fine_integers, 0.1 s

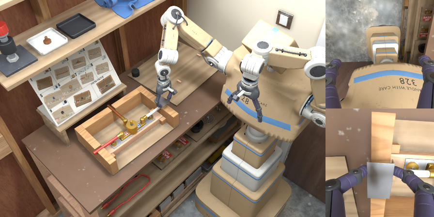R 293 -407 130, 0 0 -100, 100 -3 0, 36, tips 0 -26 145, 0 27 146. L 279 44 396, 0 0 -100, 0 -100 0, 126, tips 0 75 146, 0 -74 147. Base. Camera 1150 502 1446, -46 -50 -74, -70 71 -4
29333,-40725,13042,22558,21813,47,3578,0,-2571,14519,0,2667,14584,27918,4360,39588,-31398,1,34,12610,0,7456,14601,0,-7406,14654,0,0,0

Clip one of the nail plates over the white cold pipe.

29372,-40758,12926,22503,21762,-12,2086,0,726,13016,0,-2052,11988,27899,4341,39595,-31396,1,47,12610,0,7456,14601,0,-7406,14654,-9,1,-1
